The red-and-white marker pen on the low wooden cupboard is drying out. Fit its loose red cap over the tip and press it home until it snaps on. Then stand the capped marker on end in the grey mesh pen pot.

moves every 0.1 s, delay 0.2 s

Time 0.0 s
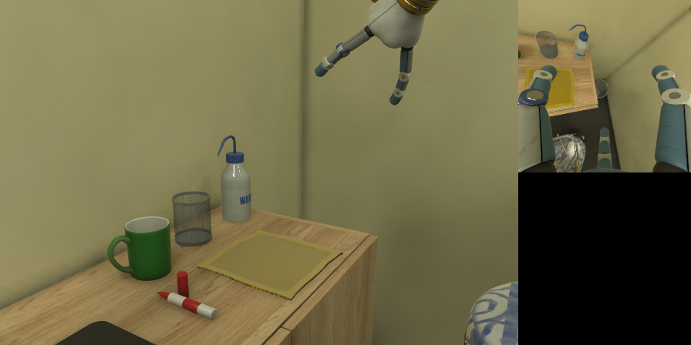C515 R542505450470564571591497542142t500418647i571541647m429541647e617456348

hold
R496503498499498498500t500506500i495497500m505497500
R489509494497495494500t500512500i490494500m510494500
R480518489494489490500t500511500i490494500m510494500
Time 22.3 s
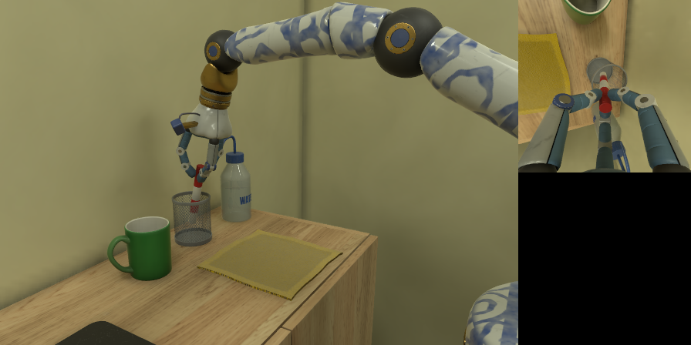C515 R465559468477596514461478589012t500488646i511507645m487508646e549497414

R500508500
R500506501500500500500
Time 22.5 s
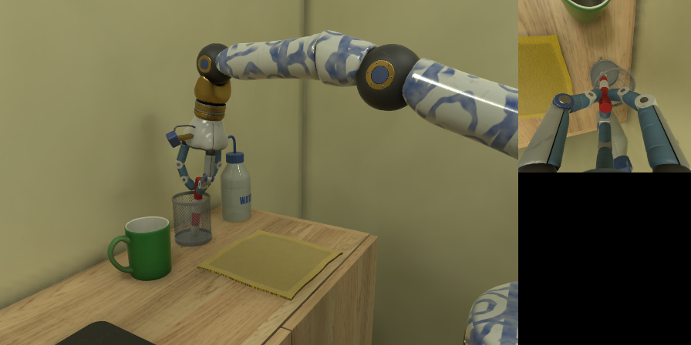C515 R465565469481597511462482591012t500488646i511507645m487508646e544509416

hold
hold
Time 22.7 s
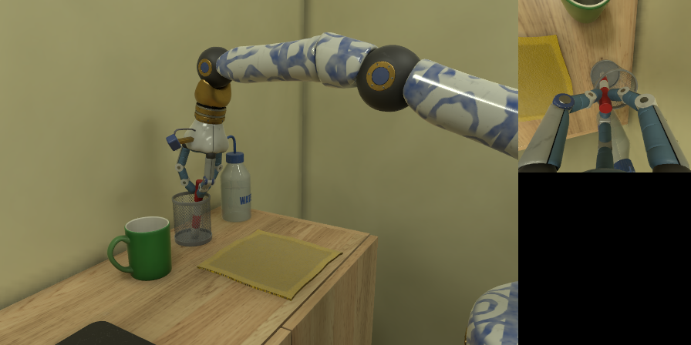C515 R465565469480597511463482591012t500488646i511507645m487509646e544509417

R499504500
hold
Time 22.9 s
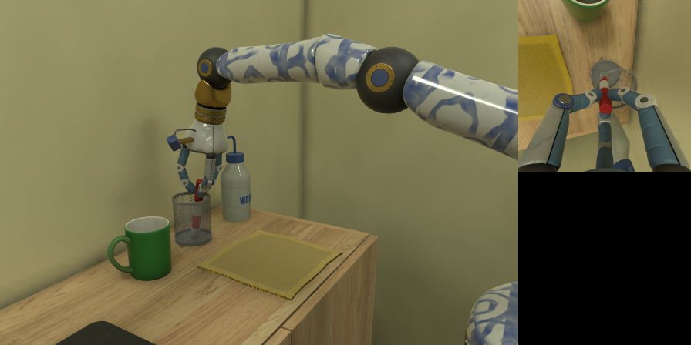C515 R465566469480597511462482591012t500488646i512507645m487509646e544510417

R500500501
R500500501
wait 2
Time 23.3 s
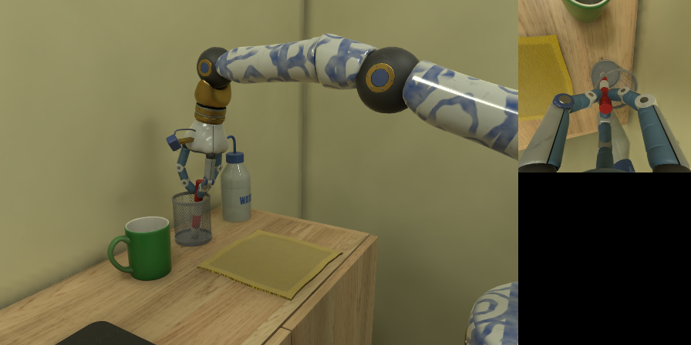C515 R465565469481598511462482591012t500488646i512507645m487509646e544510417

R500500500
hold
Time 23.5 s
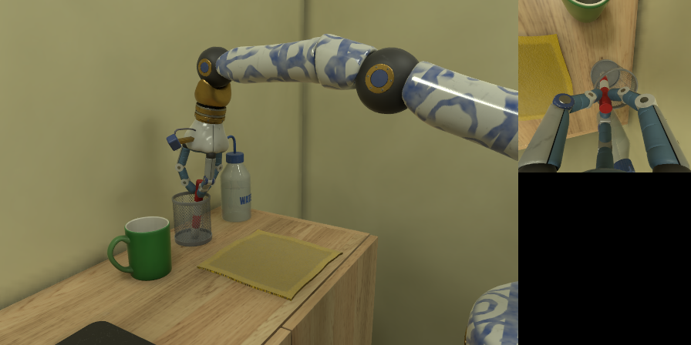C515 R465565469481598511462483591012t500488646i512507645m487509646e544510417

hold
hold
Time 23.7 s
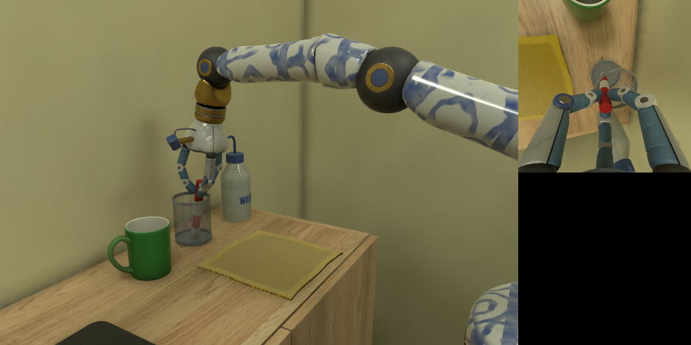C515 R465565469481598511462483591012t500488646i512507645m487509646e544510417

R500500500
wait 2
Rm517488489
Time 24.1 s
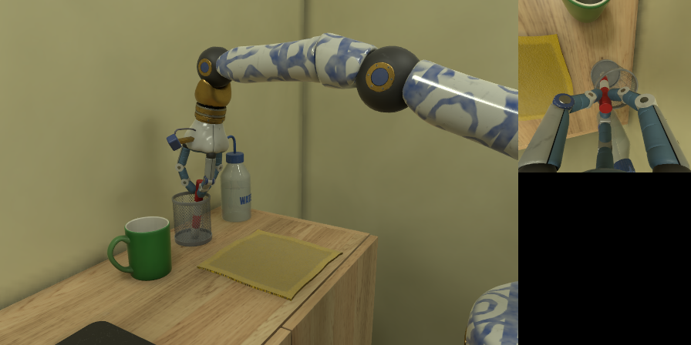C515 R465565469481598511462483591012t500488646i512507645m487509646e544509417

hold
Rt500507496i492496496m510493494
Rt500501500i499500500m501500500
Rt500499500i501500500m500501500
Rt500499500i501501500m499501500
Rt500498500i502501500m499501500
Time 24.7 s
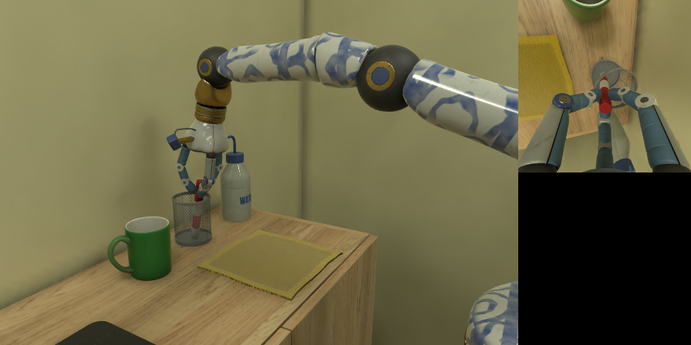C515 R465565469481598511462482591014t500487646i513508646m486510646e544509417

Rt500497500i502501500m498501500
Rt500490500i507504500m493504500
Rm493503500
Rm495501500
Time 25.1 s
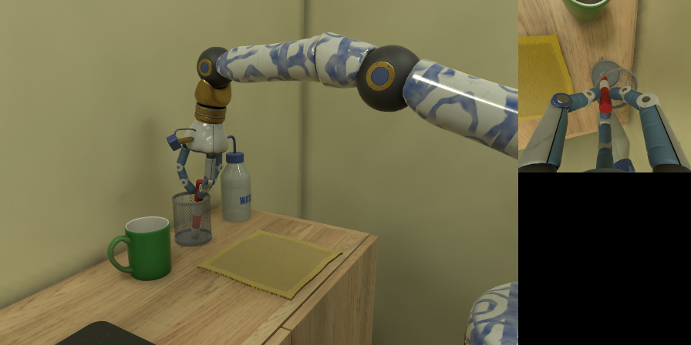C515 R465565469481598511462482591018t500485646i514509646m485510646e544509417

Ri503501501
hold
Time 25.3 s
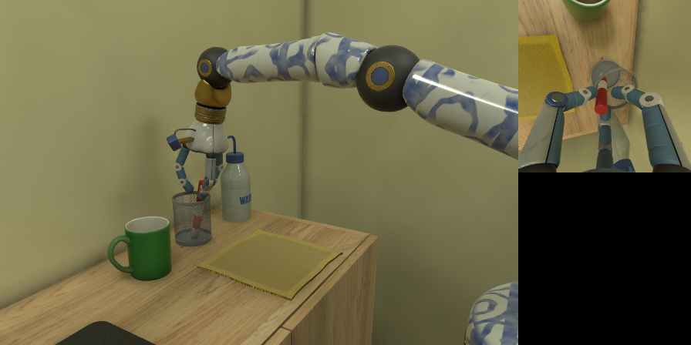C515 R465565469481598511462482591028t500478646i518511646m481513646e544509417

hold
R500497500501500501500t500496500i503502500m497502500
R502492498503500504500
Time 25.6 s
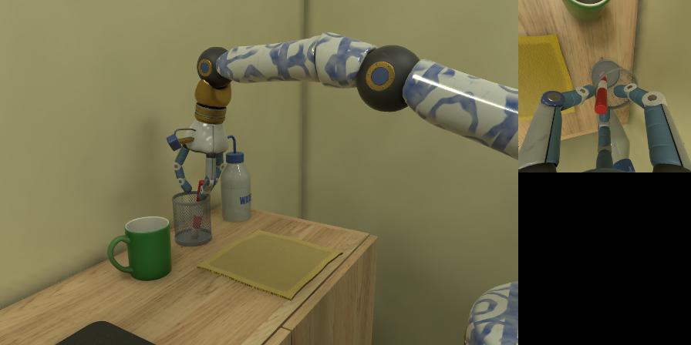C515 R465565469481598511462482591033t500476646i521512646m479512646e544509417

R507484494505500507500t500495500i505503500m496503500
R515476488508500509500t500491500i508505500m492505500
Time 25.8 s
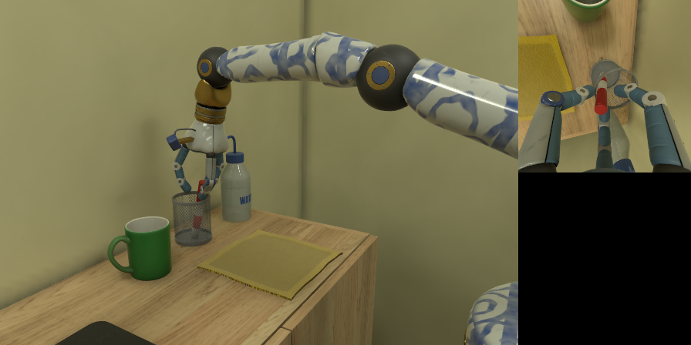C515 R465565469480597511462482591034t500475646i522512647m478512646e545508416

R521472483510500511500t500490500i509505500m491505500
R527473477510500511500
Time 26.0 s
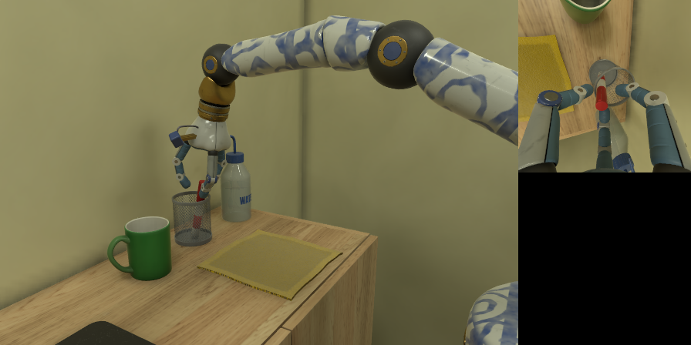C515 R466562468475596515464477590040t500472646i524514646m476514646e549497414

R529478475509500510500
R523485479506500507500
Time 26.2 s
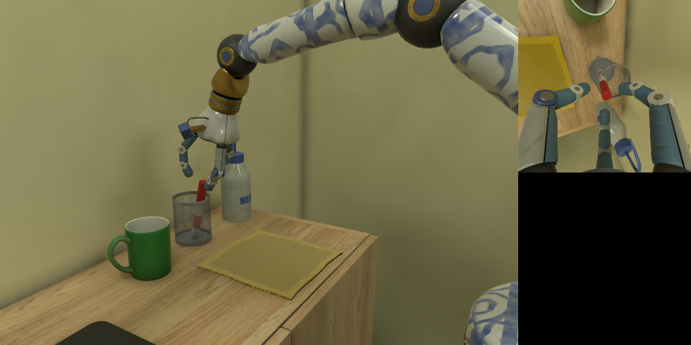C515 R469556465468592522466467588052t500465646i529517646m471517646e557483409

R515491486503500504500
R507497494501500502500
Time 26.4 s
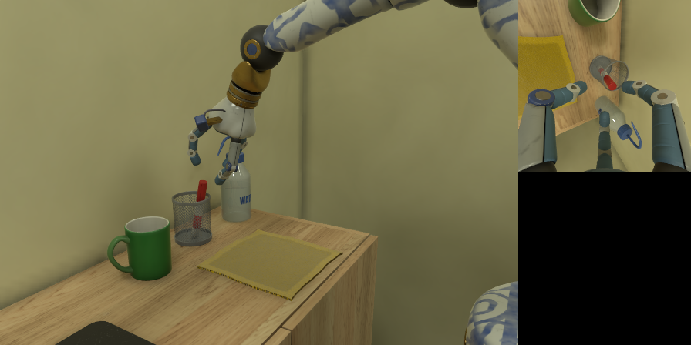C515 R475551459460587529469457585059t500462646i532519646m468519646e566472402

hold
hold
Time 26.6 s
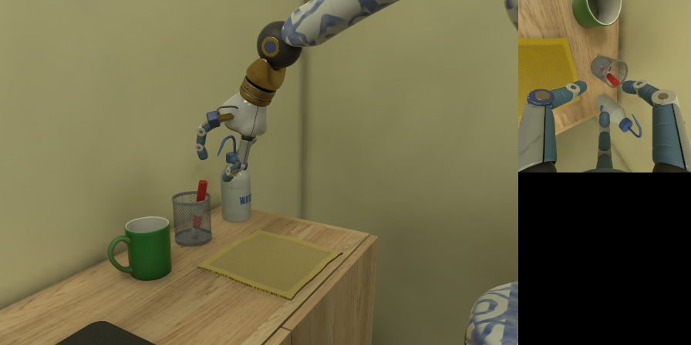C515 R479548456457585532471454584060t500462646i533519646m467519646e571467398

R500500500
hold
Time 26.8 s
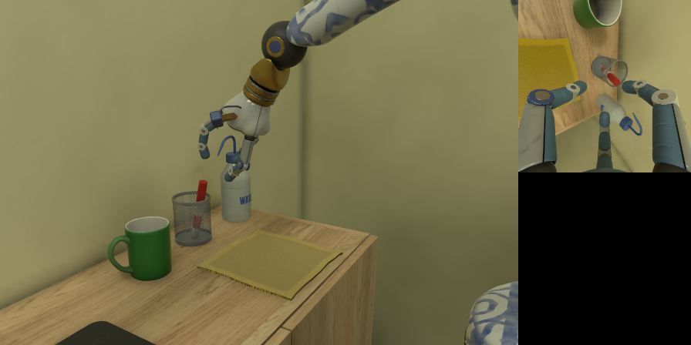C515 R479548456456584532471453584060t500462646i533519646m467519646e572467397

hold
hold
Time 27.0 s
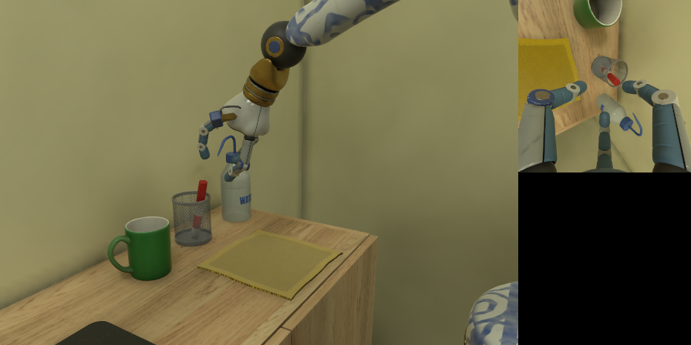C515 R479548456456584532471454584060t500462646i533519646m467519646e572467397

hold
hold
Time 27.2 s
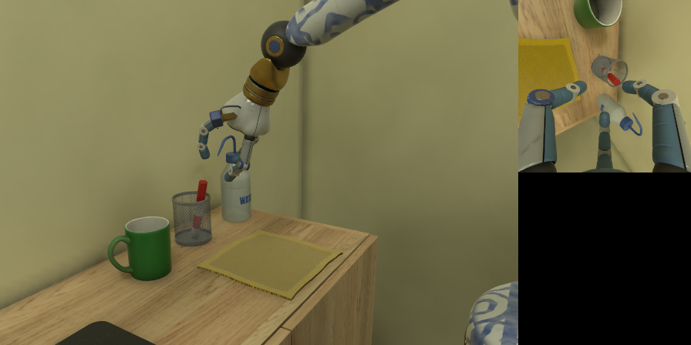C515 R479548456456584532471454584060t500462646i533519646m467519646e572467397

hold
hold
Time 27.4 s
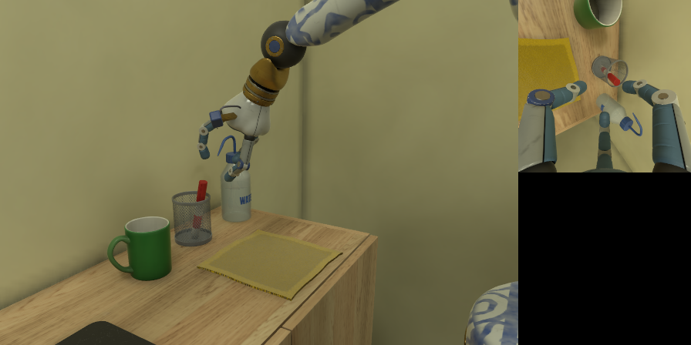C515 R479548456457584532471454584060t500462646i533519646m467519646e572467397

hold
hold
